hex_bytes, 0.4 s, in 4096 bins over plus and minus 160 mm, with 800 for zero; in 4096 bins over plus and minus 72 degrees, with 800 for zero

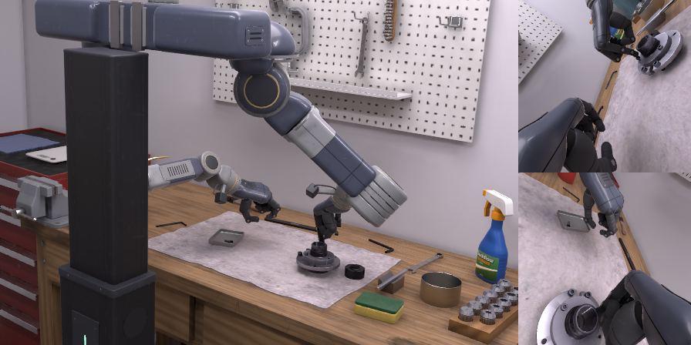R 192 611 1627, 0 100 0, -38 0 93, 0, tips 21 44 80, 17 46 124, 6 44 74, -10 40 66, -22 39 60. L 38 605 1756, 24 91 34, -96 27 -4, 8, tips 17 -30 106, 18 -64 108, 7 -43 74, -10 -40 66, -21 -39 60. Base. Camera 677, 1 26 97, 100 -4 0

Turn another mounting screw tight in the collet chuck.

81880C7FF7FA80AC19FFF8008008007FB80F8048008008008008008008008008007FC800806800800800E91800800800800800800800800800800800800800800800800800800
